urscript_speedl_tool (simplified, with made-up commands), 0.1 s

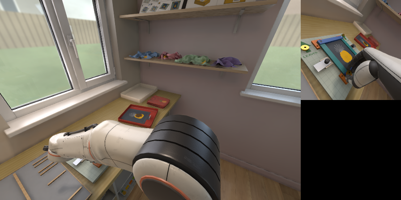R -291 587 406, 0 100 1, 17 -1 99, 16, tips 21 47 176, 34 85 178, 9 84 177, -14 61 79, -32 59 72. Base. Camera 1452, 0 49 87, 100 0 0

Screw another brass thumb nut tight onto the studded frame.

speedl(in_tool([0.000, 0.000, 0.000, 0.01, 0.00, 2.00]), a=5)
rq_move(254)
set_thumb([0.000, 0.000, 0.000])
set_index([0.000, 0.000, 0.000])
set_middle([0.000, 0.000, 0.000])
set_ring([0.000, 0.000, 0.000])
set_little([0.000, 0.000, 0.000])
set_base([0.000, 0.000, 0.00])
